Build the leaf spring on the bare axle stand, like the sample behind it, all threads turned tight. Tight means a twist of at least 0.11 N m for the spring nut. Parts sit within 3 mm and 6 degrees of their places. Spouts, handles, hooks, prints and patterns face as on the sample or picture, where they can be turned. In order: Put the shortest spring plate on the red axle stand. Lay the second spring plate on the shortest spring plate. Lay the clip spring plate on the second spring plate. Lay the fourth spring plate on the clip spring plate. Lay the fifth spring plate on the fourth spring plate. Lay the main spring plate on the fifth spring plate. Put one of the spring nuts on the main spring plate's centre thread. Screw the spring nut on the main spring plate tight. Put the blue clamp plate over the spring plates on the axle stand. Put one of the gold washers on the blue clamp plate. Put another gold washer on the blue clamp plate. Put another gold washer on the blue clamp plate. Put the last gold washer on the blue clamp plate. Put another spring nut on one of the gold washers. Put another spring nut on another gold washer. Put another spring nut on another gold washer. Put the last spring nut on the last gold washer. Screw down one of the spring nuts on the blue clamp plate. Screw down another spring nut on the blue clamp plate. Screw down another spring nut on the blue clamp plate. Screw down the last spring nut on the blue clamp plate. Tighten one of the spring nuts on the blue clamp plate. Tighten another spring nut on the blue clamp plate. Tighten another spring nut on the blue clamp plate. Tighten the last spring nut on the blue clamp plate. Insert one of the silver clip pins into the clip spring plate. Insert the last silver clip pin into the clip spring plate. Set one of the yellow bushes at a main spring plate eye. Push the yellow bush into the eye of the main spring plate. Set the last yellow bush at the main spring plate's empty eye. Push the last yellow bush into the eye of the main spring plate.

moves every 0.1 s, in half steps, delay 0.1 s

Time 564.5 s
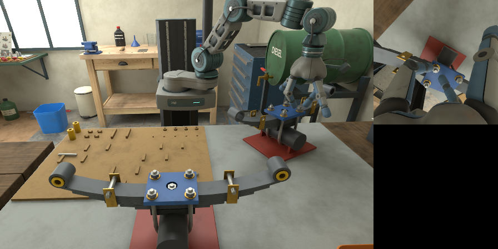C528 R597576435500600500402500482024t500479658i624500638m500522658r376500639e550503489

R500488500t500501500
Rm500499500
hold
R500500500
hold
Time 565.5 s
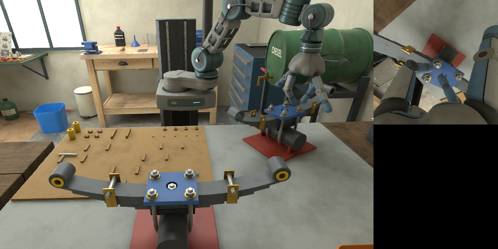C528 R596574438500600500405500470021t500480658i624500638m500520658r376500638e548502491

R479500535500422500500e480478532
R481500536500420500500e482480531
R485498531500418500500e481484522
R488498522500424500500e483488514
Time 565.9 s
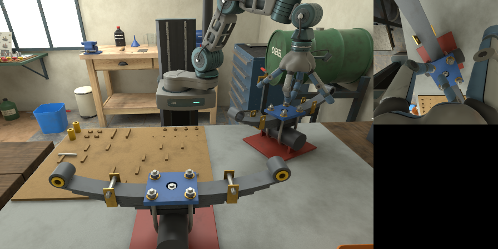C528 R592574446500600500437500422021t500480658i624500638m500520658r376500638e544497498

R492500510500452500500
hold
hold
hold
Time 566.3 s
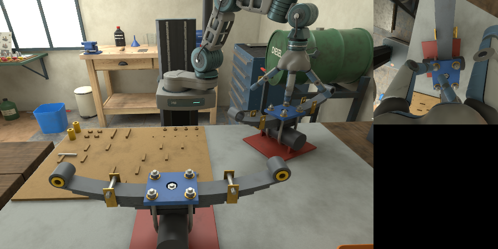C528 R591574448500600500462500407021t500480658i624500638m500520658r376500638e541495500

hold
hold
hold
R498512501
R497526499
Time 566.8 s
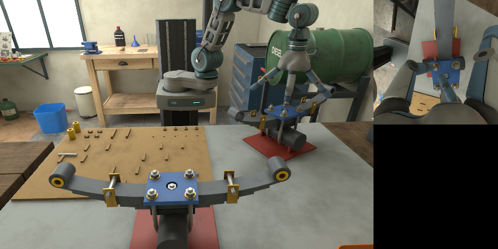C528 R591574448500600500462500408021t500480658i624500638m500520658r376500638e541495500

R499528498500498500500
R500522500
R500512500500500500500
hold
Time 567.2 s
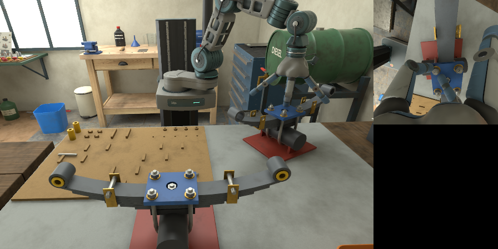C528 R590579448500600500462500407021t500480658i624500638m500520658r376500638e542496499

hold
hold
Rt500505500m500495500
hold
Rt500505500m500494500
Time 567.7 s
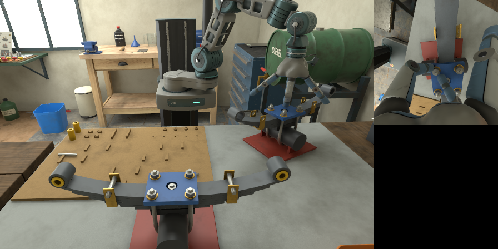C528 R590580448500600500462500407017t500482658i624500638m500518658r376500638e542496499

Rt500500499m500494500
Rt500508496i499500501m500489494
Rt500520488i497500503m500471480r503500503
Rt500531479i493500506m500458464r506500506
Rt500533476i493500506m500456460r507500506
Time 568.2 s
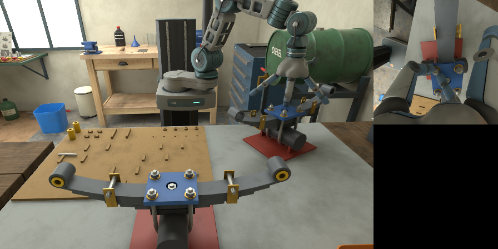C528 R590580448500600500462500407011t500484657i623500639m500514658r376500639e542496499

Ri493500506r507500506
R498506501t500526481i493500505m500463466r507500506
Ri493500505m500463465r507500505
Ri493500505r506500504
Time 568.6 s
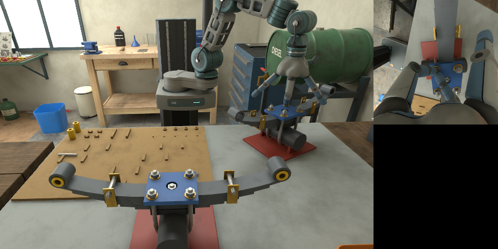C528 R590579448500600500462500407000t500490654i615500646m500508654r384500645e542496499

Ri493500505r504500503
R498504501i493500505r506500504
R498502501i496500502r506500504
R498502501501510502500i500500499r502500501
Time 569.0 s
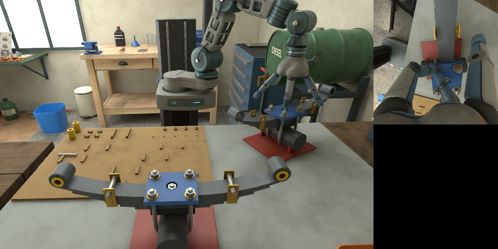C528 R590579448500600500462500407000t500490654i607500651m500508654r391500650e542496499

R498502501501526502500i503500498r501500500
R498502501500538500500
R498502501500542500500r503500502
R498502501502534499500r505500503
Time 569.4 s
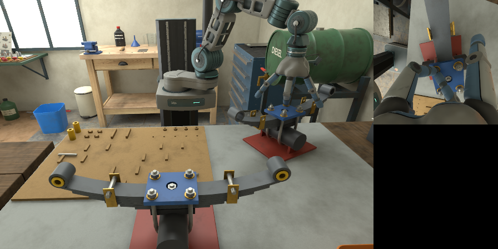C528 R590579448500600500448500415000t500490654i608500651m500508654r394500652e543496499

R498502501502518499500
R498502501500506500500r502500501
hold
hold
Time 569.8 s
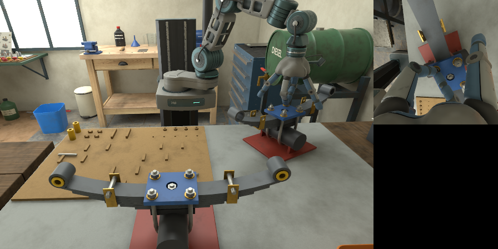C528 R590579448500600500436500423000t500490654i608500651m500508654r398500654e543496500

R498502501500520500500r501500500
R498502501500540500500
R498502501500548500500
R500502500501546502500r503500501
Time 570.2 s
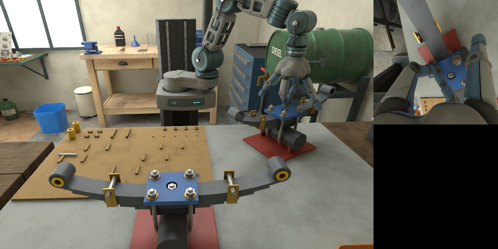C528 R590579448500600500426500433000t500490654i608500651m500508654r399500654e543496500

R500502500501530502500
hold
hold
R498502501500516500500
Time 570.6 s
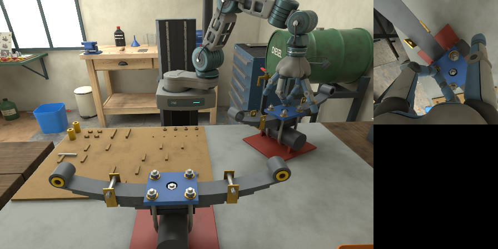C528 R590579448500600500414500449000t500490654i608500651m500508654r402500655e544496500

R498502501500528500500
R500502500500522500500
hold
hold
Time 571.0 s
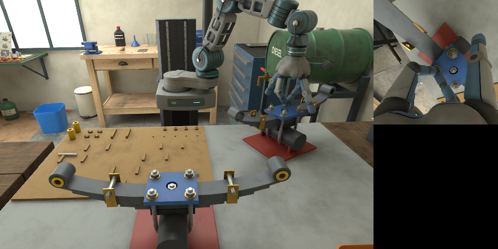C528 R590579448500600500409500459000t500489654i608500651m500508654r402500655e544496500

Ri501500499m500463466
R499502498t500519487i505500497m500472477r494500497
Rt500504497i506500496m500492494r485500491
Rt500492503i512500490m500509503r480500487
Rt500490504m500512504r482500488
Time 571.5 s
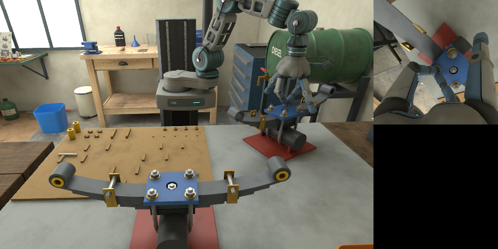C528 R590579448500600500408500460001t500489654i613500648m500509654r394500651e544496500

Rt500489504i509500492m500514504r486500490
Rt500492503m500510503r491500493
Rt500497501i503500497m500503501
R500498500t500501500i502500498m500499500
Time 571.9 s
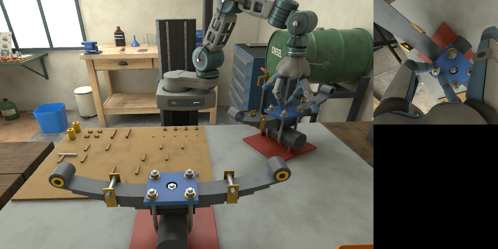C528 R590579448500600500408500461025t500478658i623500640m500522658r377500639e544496500

R500488500
R500478500t500502499
R500476500
R500480500
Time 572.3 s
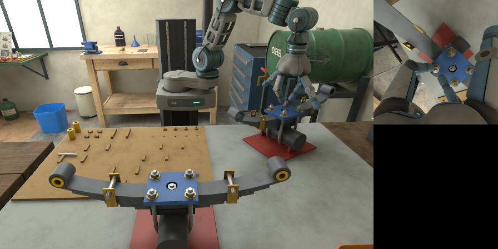C528 R590576448500600500408500461022t500479658i624500638m500520658r376500638e543496501

R500488500
hold
hold
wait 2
Rt500497501m500504501
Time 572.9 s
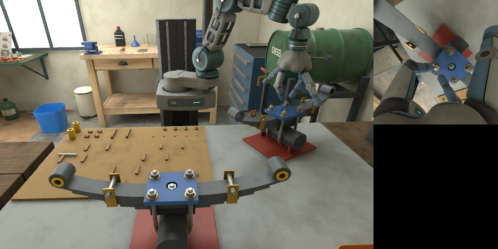C528 R590574448500600500408500461021t500480658i624500638m500520658r376500638e543496501

Rt500479506m500521506
Rt500453506m500547506
Rt500439500m500564500
Rt500447495m500556495
Rt500468493
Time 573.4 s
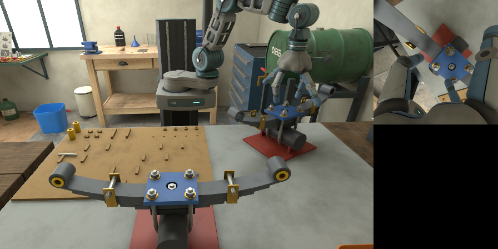C528 R590574448500600500408500461101t500438664i624500638m500558665r376500638e543496501

Rm500516495
hold
hold
R500492500t500512500m500489500
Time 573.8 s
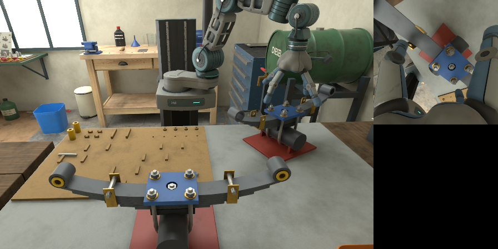C528 R590574448500600500408500461160t500406657i624500638m500593658r376500638e543496501

R497480499
R491458494500498500500t500511500m500489500
R480440487500494500500t500511499m500490499
R454444470500482500500t500511500m500490499
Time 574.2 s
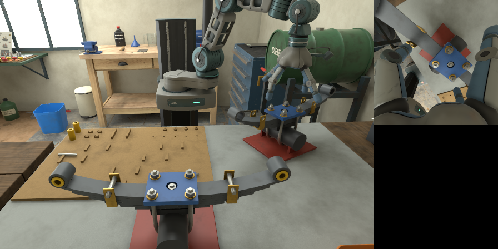C528 R590569448500600500408500460145t500418658i624500638m500582658r376500638e542495501

R431460452500470500500t500511500m500490500
R416482440502464499500t500512500m500489500
R409500437502464499500t500512500m500488500
R409510437500464500500t500512500m500489500
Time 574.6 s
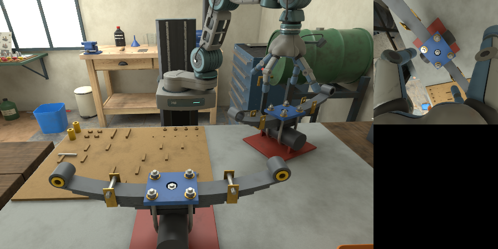C528 R577561439500600500418500443121t500431658i624500638m500571658r376500638e535494498

R409512437500462500500t500512500m500489500
R409512437500462500500t500512500m500488500e469502467
R408510435498462501500t500512500m500488500
R409510437498462501500t500512489m500488499
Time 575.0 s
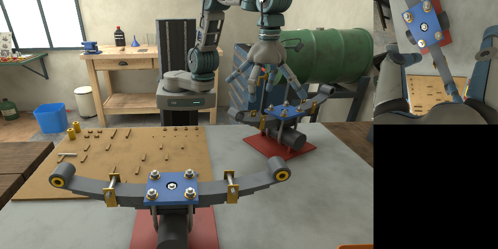C528 R557563425501600501437501423092t500447658i624500638m500558658r376500638e527493490

R408510438500462500500t500512480m500488491
R408510438500462500500t500513473m500488483
R409510437498462501500t500511479m500487472
R411510439498462501500t500511488m500488476
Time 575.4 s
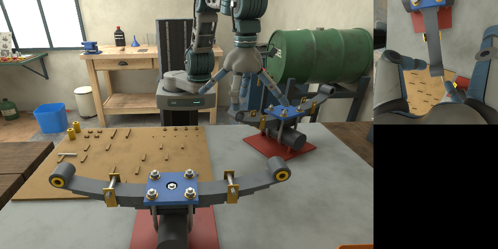C528 R537565412501600501461501408061t500463639i624500638m500543651r376500638e518495481

R409512437500462500500t500510496m500489485
R409512437500462500500t500511499m500489494
R409514437498462501500t500505500m500491498
R417530442498458501500t500504500
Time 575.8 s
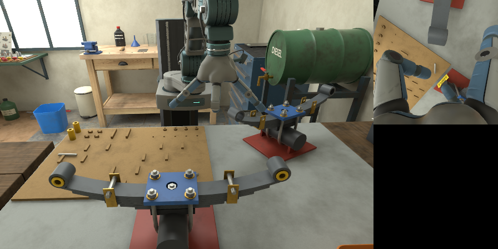C528 R517567398501600501489501401034t500476628i624500638m500529629r376500638e509498470

R426552448500454500500t500502500m500494500
R447578463500454500500t500501499m500498499
R471596481498456501500t500504497i496500504m500494496r503500502
R491604494497460499500t500502499i499500500m500498498r501500500
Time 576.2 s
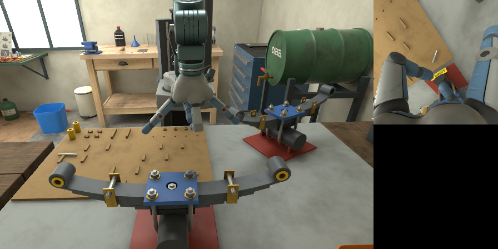C528 R502578388500600501522501402022t500480627i624500638m500522628r376500638e500504458

R500604500497464499500t500503498i495500504m500495497r503500503
R501592502498468501500t500498502i502500498m500500502r498500499
R501574502498474501500
R501548502500484500500
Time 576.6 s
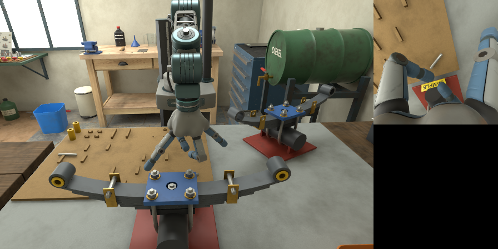C528 R500600387500600501548501412016t500483626i621500641m500518625r378500640e499508453

R500526500500492500500
hold
hold
hold
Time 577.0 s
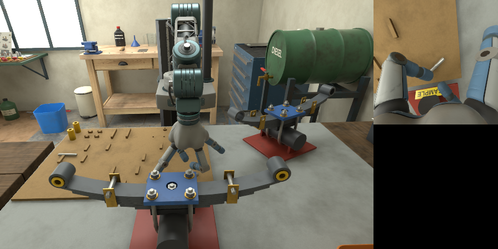C528 R500607387500600501555501416019t500480628i624500638m500519627r376500638e499510451

hold
hold
R500520500
R502542499
R501556497500498500500
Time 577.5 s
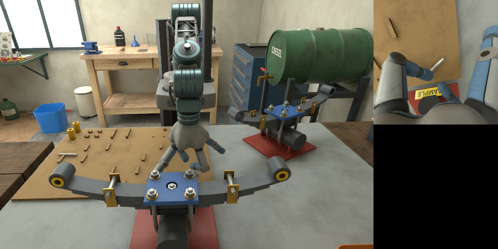C528 R500610387500600501555501416020t500480628i624500638m500519627r376500638e499512450

R501554497
R500544500
R500532500
R500518500
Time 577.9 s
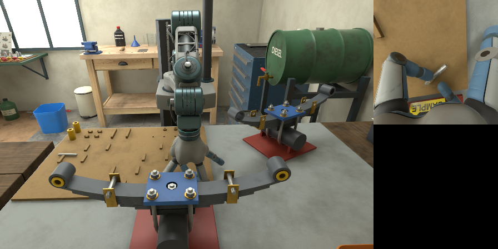C528 R501619386500600501556501417020t500480628i624500638m500519627r376500638e499515447

Rr499500499
hold
hold
Rt500505500m500495500r502500502
Rr502500502
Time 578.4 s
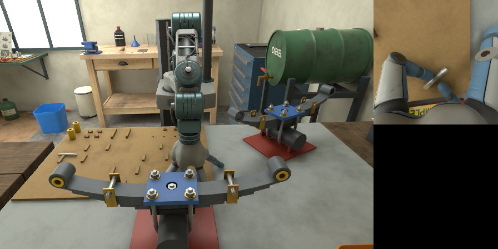C528 R501622386500600501556501417020t500480628i624500638m500519627r374500636e499516446

Rt500505500
Rt500505500m500495500
Rt500505500m500495500
Rt500505500m500495500
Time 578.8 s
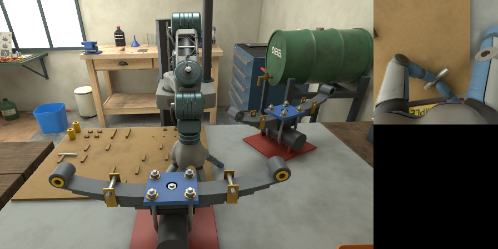C528 R501622386500600501556501417009t500486628i624500638m500514627r374500637e499516446

Rt500500499m500500499
Rt500501498i497500503m500498498r503500503
Rt500501497i493500506m500497496r507500506
Rt500502498m500497497
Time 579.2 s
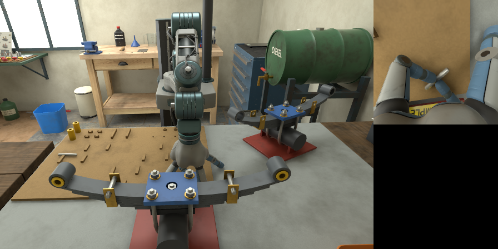C528 R501622386500600501556501417005t500488628i624500638m500512627r375500637e499516446

Ri493500506r507500506
Rt500501500i493500505m500498499
Ri493500505r507500506
Ri493500505
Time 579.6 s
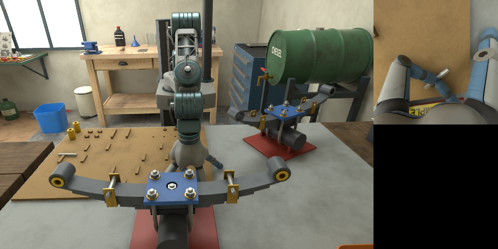C528 R500621386500600501556501417002t500489626i621500641m500511626r376500638e499516446

R501504502i493500505
R501500502t500501499i493500505
R501492502
R501484502i493500505
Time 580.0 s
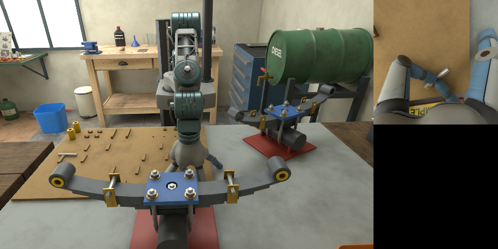C528 R501621386500600501556501417002t500489627i619500642m500510626r377500639e499516446

R499480503i494500504r507500505
R501474502i495500504r507500505
R500470500i495500503r507500505
R500474500t500501500m500499500r507500505
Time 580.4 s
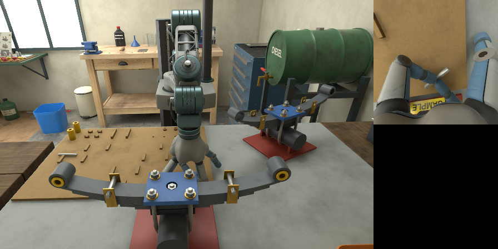C528 R501617387500600501556501417002t500489627i611500648m500510626r384500644e499514448

R500486500i497500502r505500503
Ri501500500r504500503
Rm500499499r501500501
Rt500501500i503500499r499500500
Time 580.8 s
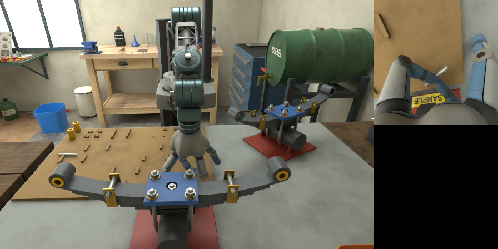C528 R501613387500600501556501417001t500490627i608500650m500510627r390500649e499513449

Ri502500499
Rt500504501i515500489m500496501r486500489
hold
R498494501t500501500m500498501
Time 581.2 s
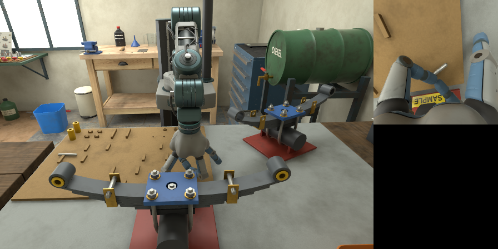C528 R501613387500600501556501417000t500491627i613500648m500509626r388500647e499513449

R495486503t500502498i503500497m500498498r497500497
R480480513500494500500i498500502m500497498r504500503e495484518
R478486514i496500504r505500505e495486515
Ri493500505e497494507
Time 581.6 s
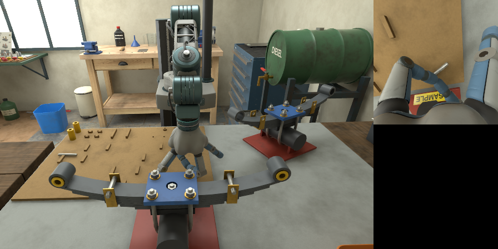C528 R499611388500600501557501418000t500493628i622500640m500508627r378500640e499511451

R498500501500500500500i496500504m500498498r505500504
Ri497500503m500499498
Rt500501499i495500504r502500501
Ri496500503r501500500
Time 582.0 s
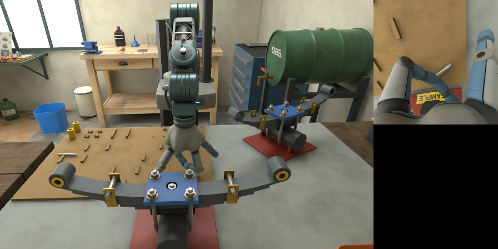C528 R498610389500600500558500418000t500493628i617500644m500508627r384500645e498510452

Rt500496499i500500499m500503499r497500498
Rt500490500i507500494m500509500r494500495
Rt500488500i510500491m500512500r492500494
Rm500510501r493500494
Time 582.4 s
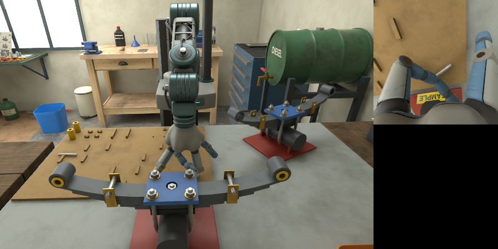C528 R498610389500600500558500418002t500489627i616500645m500511627r382500644e498510452

Ri505500496
Rm500502500
hold
Rm500499500
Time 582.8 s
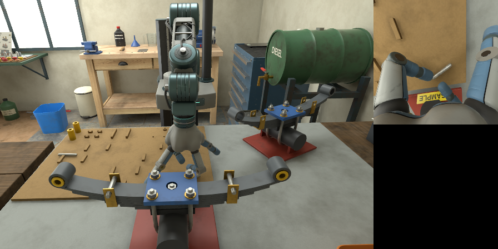C528 R498610389500600500558500418021t500480627i624500638m500520628r376500638e498510452

hold
R503504498
R512518490500504500500
R520532483500506500500
R516542485
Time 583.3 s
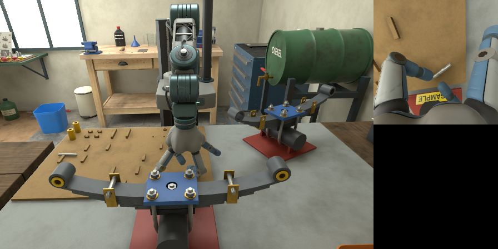C528 R499612388500600500557500418020t500480627i624500638m500519627r375500638e499511451

R509544492497502499500
R503536498497502499500
R502524499
R500510500500500500500
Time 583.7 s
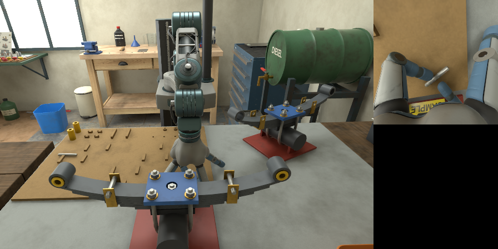C528 R501620386500600500555500416020t500480627i624500638m500519627r375500638e500516447

hold
hold
Rr499500499
Rt500505500m500495500r501500501
hold
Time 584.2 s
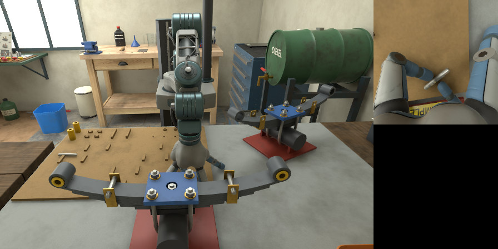C528 R501622386500600500555500416020t500480627i624500638m500519627r375500637e500517446

Rt500505500m500495500r501500501
Rt500505500m500495500
Rt500505500m500495500
Rt500505500m500495500
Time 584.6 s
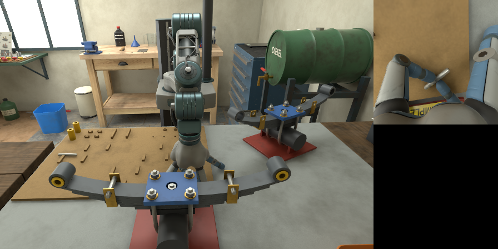C528 R501622386500600500555500416007t500487627i624500638m500513628r375500637e500517446

Rt500500499m500500499
Rt500500498i498500501m500498497r502500502
Rt500501498i495500505m500497496r506500505
Ri493500506r507500506
